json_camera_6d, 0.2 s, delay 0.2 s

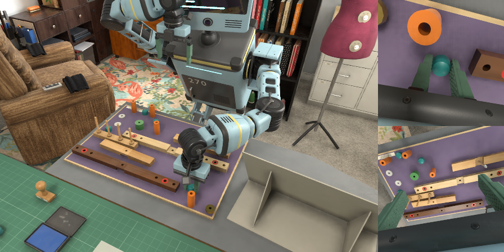R -56 -255 1053, -1 78 62, 91 27 -32, 110. L 8 215 980, -1 78 62, -91 -27 32, 27. Base. Camera 798, 1 -78 -62
{"right": {"position": [-0.056, -0.255, 1.053], "rotation": [0.418, -0.560, 0.715, 0.908, 0.268, -0.321], "gripper": 0.110}, "left": {"position": [0.008, 0.215, 0.980], "rotation": [-0.419, 0.561, -0.714, -0.908, -0.266, 0.324], "gripper": 0.027}, "base": [0.000, 0.000, 0.000]}

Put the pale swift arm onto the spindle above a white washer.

{"right": {"position": [-0.056, -0.255, 1.053], "rotation": [0.418, -0.561, 0.715, 0.908, 0.269, -0.321], "gripper": 0.110}, "left": {"position": [0.020, 0.199, 0.975], "rotation": [-0.411, 0.561, -0.718, -0.911, -0.267, 0.313], "gripper": 0.000}, "base": [0.000, 0.000, 0.000]}
